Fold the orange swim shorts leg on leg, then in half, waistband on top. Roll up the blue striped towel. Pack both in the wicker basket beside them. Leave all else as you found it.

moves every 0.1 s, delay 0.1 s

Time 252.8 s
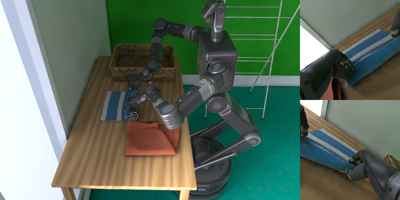C538 R471756599484598486401484498008t517538623i522562626m504561625r487558622l473557610e518675674 L470755550485598515599516495000t516457622i519441626m504443624r488447622l473446610e524694467

R495494500500499489500t502527487r500497499l500499500e496480493 L496493500499500489500m501507497
R495495500500500488500 L496494500499500488500i499520492e491484505
R493494501501500488500r500497499e497485493 L494493500499501488500r500501500
R492494501501499488500e498493495 L492494500499501487500m500507497
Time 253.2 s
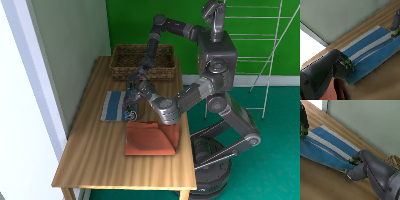C538 R470754599501599486400501498008t517537623i522562626m505560625r487557622l473557610e517666671 L468753550502599514600499494000t516457622i519442626m504444624r488448622l473447610e521688469

R491496500500499488500i498481493e497497494 L492495500499500487500i501520492
R491497501500500487500t501529487e495494490 L491495501500500487500
R490497500500500487500m500491497e494495488 L490497500500501488500m501507497
R489498500500500488500i499481493r500497499l500499500e494498488 L489499500499501488500t503474487l500501500
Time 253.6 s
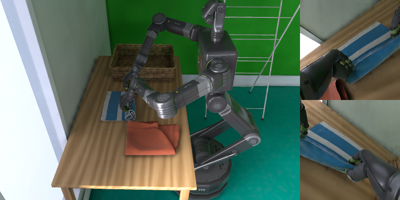C538 R467753600517598487401516497008t517537623i521561626m505560625r487557622l473556610e515664669 L466751550518598513598483494000t516457622i521442626m504444624r488449622l473447610e517683473

R488499500500500488500m500490496 L488500500499500488500
R488501500501499488500t502530486i500480492r501496499 L487502501499500488500
R488501500501499489500l500499500 L486503501499501489500i498520492
R487502500501499490500 L486504501498501489500
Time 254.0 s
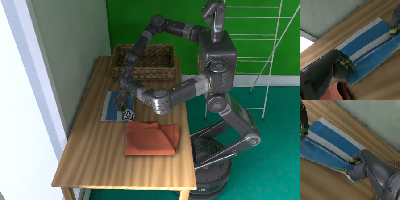C538 R461753599536593488407535496008t517536624i522560626m504559625r487555622l473555610e513664663 L460752550537592511593463493000t517457623i521442626m504444624r488449622l473448610e513683480

R486502501501499490500 L485504500499501490500t503473486m500507497r500501500
R485503500501499491500 L484504500499501492500
R485503500500499492500 L483504500499501493500
R484503500500499493500 L483505501500501493500
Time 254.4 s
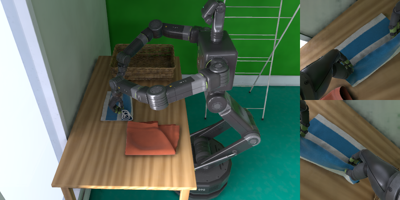C538 R456754600547588489412547496008t518536624i523560626m504558625r488555622l473555610e509670656 L455754550549587510587452493000t515458623i516443626m504445624r488450622l473448610e509685489

R483503501500500494500 L483506501500500494500
R483504500500500494500r500498500 L484505500500500495500
R485504501500499495500 L485504500499501497500
R490502500500499497500t501532485 L490503500499501498500i503521491
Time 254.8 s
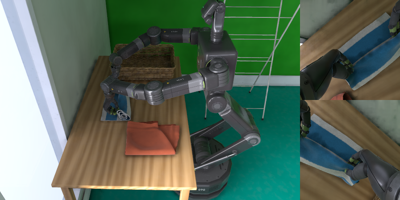C538 R448756600557582489418557495008t518536624i523560625m504558625r487555622l473555610e507677646 L447756551558581509582443492000t515458623i516443626m504445624r488450622l473448610e506687502

R496500500i497481493 L496501500500500499500
Li500521491m501507497
Lt501473486i492518492r500501500l500501500
Rl500499500 Li491517493
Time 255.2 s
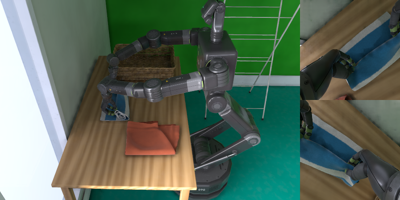C538 R446757600558581489419558494008t517536624i520560626m504558625r487554622l473555610e506680640 L444757551559580509581442492000t518457623i529445626m504445624r488450622l473448610e505688509

Ri500480492m500491497r500498499 Lt502473486i493518492m500507497
Li495520492
R501498501 L502499500i498521491
Rt502533485m501491496r500498499
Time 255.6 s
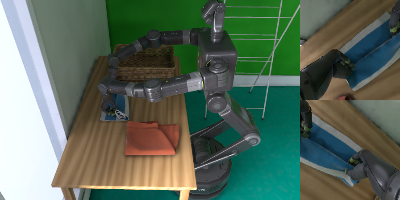C538 R446757600558581489419558494008t517536624i522560626m504557625r487554622l473554610e506680640 L445757551559580509581442492000t514456623i520443626m503445624r488451622l473449610e505688509

hold
hold
R502499501 Lm501508496
Rr501497500
R501499501t502533484 L500499500500500501500
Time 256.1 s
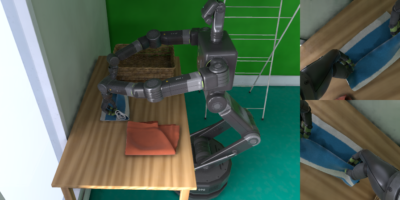C538 R446756600558581489419558494008t518536625i522560626m504558625r487554622l473554610e506680640 L445757551559581509581442492000t516456623i524444626m503445625r488451622l473449610e505688508

R500499500500500501500 L498499500500500502500
R500500500500501503500r500498499 L495499500500500504500
R500501500500501504500 L493499500500500505500
R500500500500501503500 L493499500500500505500
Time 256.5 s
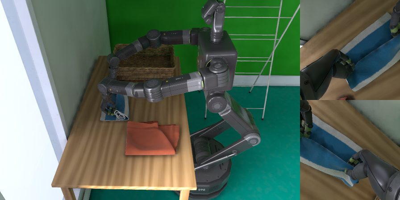C538 R446757600557582489418556494008t518536625i522560626m504558625r487553623l473554610e506680641 L443757551557582509582444492000t516456623i524444626m503445625r488451622l473449610e505688508

R500500500500500503500 L495499500500500504500
Rt501527489i498483494m500493497r500499499l500501500 L497499500t502480490i496516493m501506497r500498500l499498500
R499499500t499512496i499492497m500497499r500503499l499505500 Lt500493497i497508496m501502499r500495500l499495500
R499499500t498499500i500500499m500503500r501507499l500505499 Lt499509501i497497498m501495500r500490500l500489500
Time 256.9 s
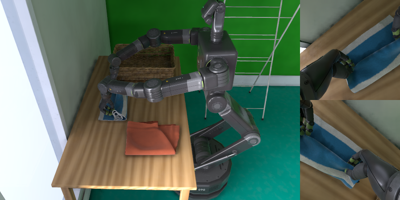C538 R445757600553584489415553495008t518536624i522560626m504558625r487554623l473554610e507680643 L440758551552585509585448492000t516456623i524444626m503445625r488451622l473449610e505688509

R499499500500500501500t498499500i500498499m500501500r501505499l500505500 L501499500t500507502i498500499m500498501r500494500l501495500
Rt497494499i500503499m500505499r501509499l499509500 L500498500t500513502i498495499m500493500r500492500l500493500
R500498500t497499499i500499499m500501499r500503500l500505500 Lt500508501i499497500m500497500r500496500l500497500
R500498501500501501500t497495499i500505499m500507499r500506500l500508500 Lt500509500i500492500m500493500r500492500l500493500
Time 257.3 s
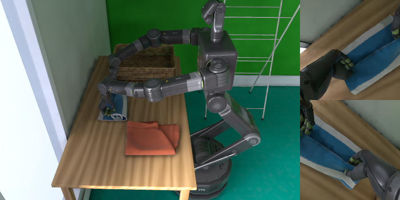C538 R444758600553584489415552495016t517531625i521562626m504562626r488561621l473561609e506680643 L440758551552585509585449492008t515464624i521441625m504441625r488441622l473440610e505688509

R499498500t498497499i500503499m500503500r500502500l500503500 L500498500t500501500i500498501m500499501r500498500l500497500
R495497500500500503500t498494499i500506499m500504500r500504500l500505500 L496497500500499502500t500504500i501495500m500495500r500494500l500493500
R491495500500500505500t500496499i500503500r500503500l500503500e499496495 L492494500500499505500t500501500i500499500m500498500r500498500l500497500
R490492500500501507500t501498500i500502501m500502500r500503500l500503500 L490492500500499507500t500504500i500496500m500496500r500495500l500495500
